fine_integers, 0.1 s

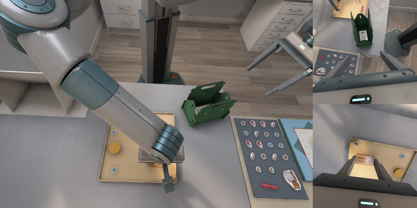R 663 -374 58, 0 0 -100, -42 -91 0, 69. L 575 95 212, -7 -42 -91, -99 17 0, 119. Base. Camera 726 -437 644, -43 24 -87, 42 91 4
66284,-37369,5789,30682,-6750,74,6936,57504,9486,21237,17897,-21295,3955,11948,0,0,0

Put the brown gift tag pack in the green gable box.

64989,-33843,11770,30827,-6079,57,6633,57508,9498,21235,17904,-21297,3955,11948,3,-11,2
